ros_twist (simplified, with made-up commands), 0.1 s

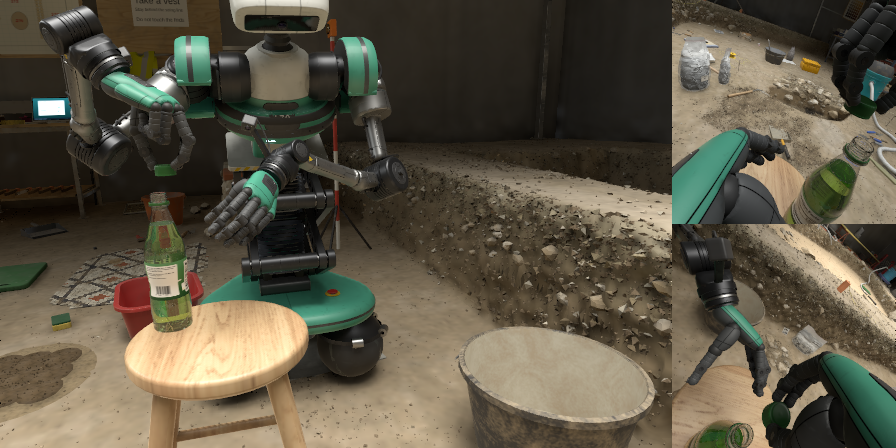R 615 -240 734, 2 1 -100, 29 96 2, 23, tips 16 29 124, 24 65 125, 7 68 125, -10 42 56, -22 42 51. L 578 -175 620, 11 -81 -58, -99 -12 -1, 96, tips 15 10 124, 21 -104 125, 4 -104 125, -13 -105 122, -28 -103 103. Camera 1375 -143 795, -95 22 -23, 23 97 -3

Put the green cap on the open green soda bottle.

right_twist: {linear: {x: -0.039, y: -0.014, z: -0.019}, angular: {x: 0.00, y: -0.01, z: 0.56}}
right_gripper: {position: 0.007}
right_thumb: {thumb_x: 0.000, thumb_y: 0.000, thumb_z: 0.000}
right_index: {index_x: 0.000, index_y: 0.000, index_z: 0.000}
right_middle: {middle_x: 0.000, middle_y: 0.000, middle_z: 0.000}
right_ring: {ring_x: 0.000, ring_y: 0.000, ring_z: 0.000}
right_little: {little_x: 0.000, little_y: 0.000, little_z: 0.000}
left_twist: {linear: {x: 0.004, y: -0.025, z: -0.015}, angular: {x: 0.00, y: 0.00, z: 0.00}}
left_gripper: {position: 0.096}
left_thumb: {thumb_x: 0.000, thumb_y: 0.000, thumb_z: 0.000}
left_index: {index_x: 0.000, index_y: 0.000, index_z: 0.000}
left_middle: {middle_x: 0.000, middle_y: 0.000, middle_z: 0.000}
left_ring: {ring_x: 0.000, ring_y: 0.000, ring_z: 0.000}
left_little: {little_x: 0.000, little_y: 0.000, little_z: 0.000}
